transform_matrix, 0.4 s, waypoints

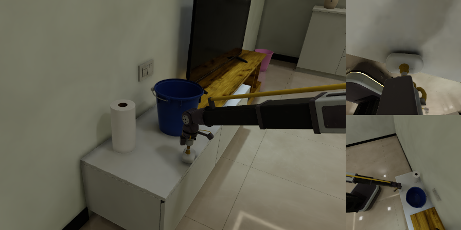R 320 -716 31, 0 0 -100, -28 -96 0, 0. Camera 802 162 793, -36 -79 -49, -92 38 6
matrix: 0.961 -0.277 -0.004 0.320 -0.277 -0.961 0.001 -0.716 -0.004 0.000 -1.000 0.031; gripper: 0.000

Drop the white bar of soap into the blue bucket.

matrix: 0.957 -0.289 0.024 0.318 -0.289 -0.957 -0.018 -0.729 0.028 0.010 -1.000 0.176
